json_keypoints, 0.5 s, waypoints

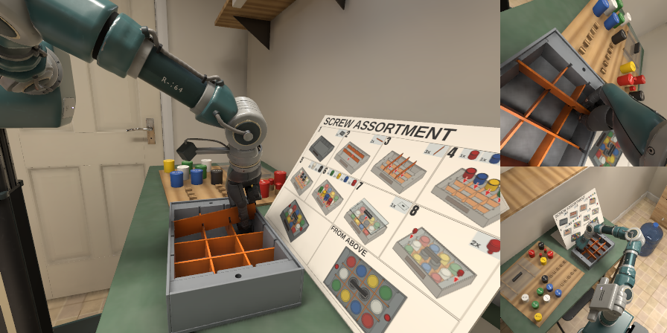R 478 -455 920, 14 -27 -95, 16 96 -25, 0, tips 17 45 123, 26 50 126, 6 45 123, -10 43 55, -22 42 51. Base. Camera 285 -881 1162, 42 88 -25, 91 -42 3
{"arm": {"points": [461.2, -422.9, 1033.9, 476.5, -465.0, 922.1, 479.6, -445.9, 917.1], "thumb": [16.7, 44.8, 123.5], "index": [25.5, 50.3, 125.7], "middle": [6.1, 45.4, 122.9], "ring": [-9.8, 43.1, 55.1], "little": [-22.1, 41.7, 50.6]}, "base": [0.0, 0.0, 0.000]}

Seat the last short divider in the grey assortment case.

{"arm": {"points": [459.9, -423.0, 1032.3, 477.7, -463.1, 920.1, 479.3, -443.4, 915.2], "thumb": [18.0, 66.0, 113.3], "index": [19.5, 38.0, 119.8], "middle": [4.7, 38.3, 118.6], "ring": [-10.0, 43.3, 55.7], "little": [-21.6, 41.7, 50.6]}, "base": [0.0, 0.2, 0.001]}
